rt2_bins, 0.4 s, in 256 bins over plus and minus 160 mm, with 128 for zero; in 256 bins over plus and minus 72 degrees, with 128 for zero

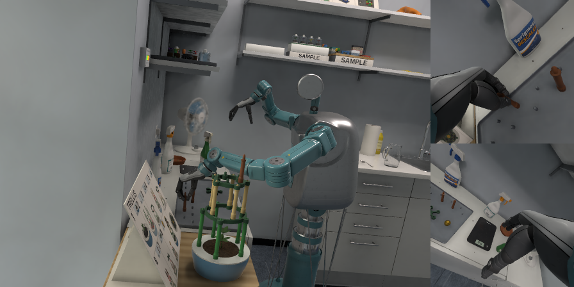R 411 -290 347, 0 0 -100, 100 0 0, 96, tips 15 -12 123, 21 106 124, 4 106 125. L 600 296 67, 4 1 -100, -99 -12 -4, 3, tips 16 -39 125, 22 -58 125, 4 -56 124. Base. Camera 420 1710 607, 6 -98 -20, -99 -8 12

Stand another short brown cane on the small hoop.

0 128 128 128 128 128 128 0 128 128 128 128 128 128 128 128 128 128 128 143 128 128 128 255 126 131 129 128 128 128 128 128 128 128 128 128
